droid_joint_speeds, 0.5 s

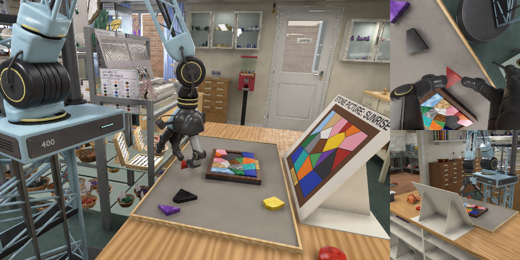R joints -9 21 18 135 -13 26 -117, 457 190 61, -2 0 -100, -90 43 2, 28, tips 0 -28 158, 30 113 166, 0 23 160, -30 113 166. Torso joints 527. Camera 797 -408 383, -44 85 -30, 88 47 4

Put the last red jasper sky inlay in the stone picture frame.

[-0.37, 0.23, 0.01, -0.45, -0.05, 0.23, 0.26, 0.92, 0.000, 0.000, 0.000, 0.000, 0.000, 0.000, 0.000, 0.000, 0.000, 0.000, 0.000, 0.000, 0.000]
